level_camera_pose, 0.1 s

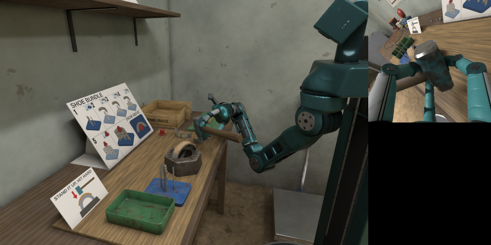R 70 371 932, -77 36 -53, 2 84 54, 38, tips 0 -19 150, 32 18 153, -23 13 152. Base. Camera 501, -1 35 94, 100 2 0
R517593483423536447502584554038t500500500i500500500m500500500 B500500500

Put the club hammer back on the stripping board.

R513588485427547451518583553024t500526485i454478471m539483473
